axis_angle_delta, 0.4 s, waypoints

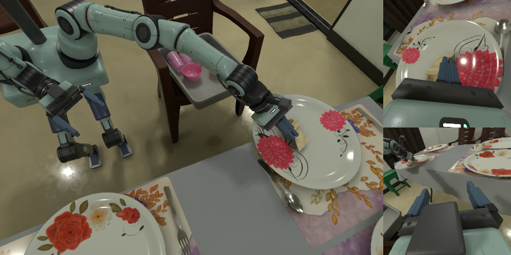R 315 130 826, 80 57 -18, 58 -82 0, 94. L 563 659 793, 66 52 -54, 28 -84 -46, 2. Camera 715 265 1333, -45 21 -87, 38 92 2

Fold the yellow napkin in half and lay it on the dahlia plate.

right position: 0.0 0.0 0.0
left position: 1.5 -1.3 -1.5; rotation: -0.38 -0.92 0.05 3.1; gripper: 0.0
